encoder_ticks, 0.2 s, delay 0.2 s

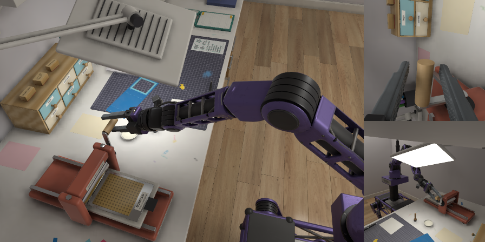R joints 6 51 -12 84 -30 -23 -57, 797 -156 167, 90 -8 -43, -43 5 -90, 44. Torso joints 65. Camera 418 410 891, 16 -65 -74, -97 -24 0
2116,2624,1914,3006,1706,1788,1402,44,65

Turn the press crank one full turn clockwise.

2097,2548,1892,3119,1721,1753,1381,44,65
